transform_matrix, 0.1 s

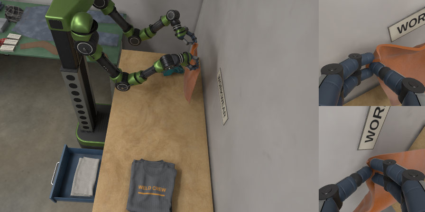R 749 -132 1337, 75 23 -62, -50 -41 -76, 0, tips 0 -8 145, 12 6 147, -12 6 147. L 745 98 1336, 88 -18 -45, -38 -83 -41, 0, tips 0 5 145, 12 -5 147, -12 -4 146. Base. Camera 425 -1239 2432, 7 57 -82, 99 3 10
right matrix: 0.423 -0.502 0.754 0.749 -0.885 -0.407 0.225 -0.132 0.194 -0.763 -0.617 1.337; gripper: 0.000; thumb: 0.000 -0.008 0.145; index: 0.012 0.006 0.147; middle: -0.012 0.006 0.147
left matrix: 0.298 -0.379 0.876 0.745 -0.525 -0.832 -0.181 0.098 0.797 -0.405 -0.447 1.336; gripper: 0.000; thumb: 0.000 0.005 0.145; index: 0.012 -0.005 0.147; middle: -0.012 -0.004 0.146
base: 0.000 0.000 0.000

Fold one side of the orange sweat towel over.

right matrix: 0.422 -0.502 0.755 0.749 -0.886 -0.406 0.225 -0.131 0.194 -0.763 -0.617 1.337; thumb: 0.000 0.005 0.138; index: 0.012 -0.005 0.142; middle: -0.012 -0.005 0.142
left matrix: 0.298 -0.379 0.876 0.745 -0.525 -0.831 -0.182 0.099 0.797 -0.406 -0.447 1.336; thumb: 0.000 -0.024 0.127; index: 0.012 0.020 0.134; middle: -0.012 0.016 0.135
